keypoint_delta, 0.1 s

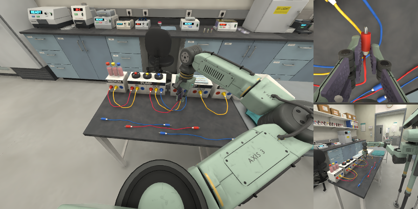R 142 426 445, 0 100 0, 70 -1 -71, 12. Base. Head 5 47. Camera 510, 0 73 68, 100 0 0

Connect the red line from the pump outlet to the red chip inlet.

R492501518506499489494499512 B500500500
